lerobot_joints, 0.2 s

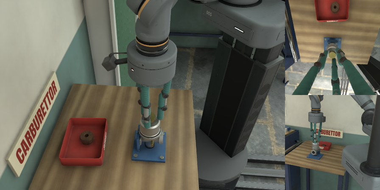R joints 9 -42 37 96 -14 55 -168, 545 191 128, 0 0 -100, 11 -99 0, 34. Torso joints 851. Base. Camera 808 557 619, -40 -61 -68, -83 55 0
{"j1.pos": 9.2, "j2.pos": -42.2, "j3.pos": 36.9, "j4.pos": 96.3, "j5.pos": -14.2, "j6.pos": 54.5, "j7.pos": -168.0, "grip.pos": 26, "t1.pos": 851.0, "forward.pos": 0.0, "left.pos": 0.0, "turn_left.pos": 0.0}

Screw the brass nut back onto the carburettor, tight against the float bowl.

{"j1.pos": 9.1, "j2.pos": -42.1, "j3.pos": 36.9, "j4.pos": 96.3, "j5.pos": -14.2, "j6.pos": 54.6, "j7.pos": -168.0, "grip.pos": 0, "t1.pos": 851.0, "forward.pos": 0.0, "left.pos": 0.0, "turn_left.pos": 0.0}
